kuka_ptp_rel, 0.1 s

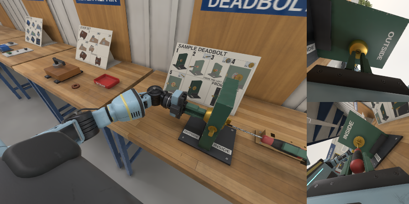R joints 55 20 -1 78 -69 91 -22, 549 -188 137, 4 100 2, 67 -1 -74, 29. L joints 72 33 -49 79 -40 59 7, 557 63 141, -2 -100 0, 0 0 100, 15. Torso joints 432. Base. Camera 172 46 491, 65 39 -65, 52 -86 0

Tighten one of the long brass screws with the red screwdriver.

R: PTP_REL {A1 0.07, A2 -0.54, A3 0.75, A4 -0.06, A5 -0.59, A6 0.81, A7 -12.40}
R: GRIP(0.0)
L: GRIP(15.5)
